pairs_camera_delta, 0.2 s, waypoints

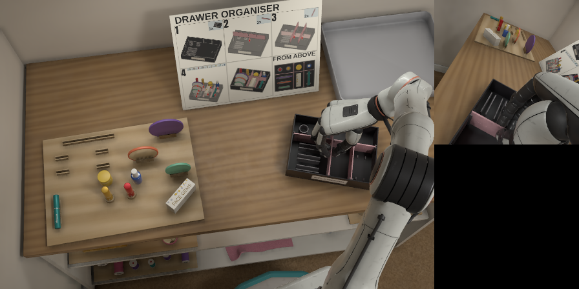R 319 19 1452, -3 56 83, -98 -16 8, 0, tips 21 55 176, 30 76 176, 6 76 175, -14 57 94, -31 56 85. Base. Camera 1391, -1 -41 -91

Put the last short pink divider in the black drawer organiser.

position x=-1 y=+2 z=+5 rotation rx=+0.1 ry=+0.0 rz=+0.0 thumb thumb_x=+0 thumb_y=+6 thumb_z=-2 index index_x=+0 index_y=-3 index_z=-1 middle middle_x=+0 middle_y=-3 middle_z=-2 ring ring_x=+0 ring_y=+0 ring_z=+0 little little_x=+1 little_y=+0 little_z=+0 | base forward=+0 left=+0 turn_left=+0.0
